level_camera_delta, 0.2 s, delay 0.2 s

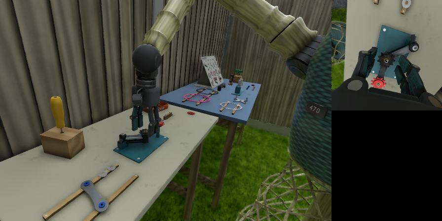R -55 282 530, 0 100 0, -86 0 52, 58. Camera 369, 2 38 93, 100 -6 0

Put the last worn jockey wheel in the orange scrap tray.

R501506500500500500500
